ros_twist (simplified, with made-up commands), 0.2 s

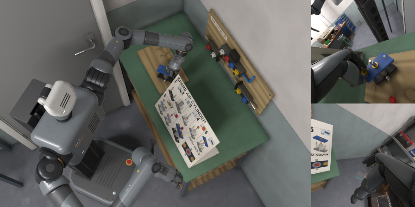R 505 1 296, 0 0 -100, 100 0 0, 96, tips 17 -13 122, 29 106 124, 6 107 125, -18 107 121. L 280 599 111, 2 0 -100, 13 99 1, 17, tips 17 -30 123, 25 -65 125, 6 -63 123, -14 -43 56. Camera 621 -265 1745, -20 35 -91, 91 41 -4

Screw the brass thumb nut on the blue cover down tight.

right_twist: {linear: {x: 0.000, y: 0.000, z: 0.000}, angular: {x: 0.00, y: 0.00, z: 0.00}}
right_gripper: {position: 0.096}
right_thumb: {thumb_x: 0.000, thumb_y: 0.000, thumb_z: 0.000}
right_index: {index_x: 0.000, index_y: 0.000, index_z: 0.000}
right_middle: {middle_x: 0.000, middle_y: 0.000, middle_z: 0.000}
right_ring: {ring_x: 0.000, ring_y: 0.000, ring_z: 0.000}
left_twist: {linear: {x: 0.003, y: 0.001, z: 0.000}, angular: {x: 0.03, y: -0.01, z: -2.12}}
left_gripper: {position: 0.002}
left_thumb: {thumb_x: 0.000, thumb_y: -0.006, thumb_z: -0.005}
left_index: {index_x: 0.000, index_y: 0.009, index_z: -0.004}
left_middle: {middle_x: 0.000, middle_y: 0.000, middle_z: 0.000}
left_ring: {ring_x: 0.000, ring_y: 0.000, ring_z: 0.000}
